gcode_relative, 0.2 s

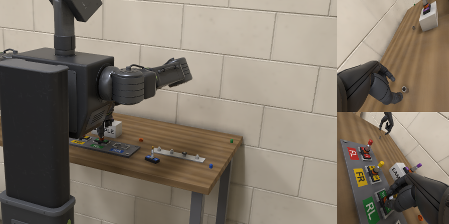R 377 58 911, 0 0 -100, 86 50 0, 13, tips 13 25 105, 20 49 105, 6 52 105, -9 35 50, -18 34 45. L 548 433 920, 0 0 -100, -77 64 0, 20, tips 13 -15 104, 13 -58 105, 5 -37 62, -9 -34 55, -18 -33 49. Base. Camera -1072 -769 1567, 89 33 -31, 36 -93 5

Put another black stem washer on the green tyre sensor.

T1 G91 G1 X-0.4 Y0.9 Z-3.2 A0.0 B0.0 C0.0 S10.2
T1 M100 (thumb) -0.1 -8.1 1.6
T1 M100 (middle) 0.3 4.5 2.1
T2 G91 G1 X-0.1 Y0.7 Z-0.4 A0.0 B0.0 C0.0 S14.9
T2 M100 (thumb) 0.0 -3.1 0.4
T2 M100 (index) 0.1 -1.3 0.3
T2 M100 (middle) 0.0 0.0 1.3
T2 M100 (ring) 0.0 0.0 0.6
T2 M100 (little) 0.0 0.0 2.0
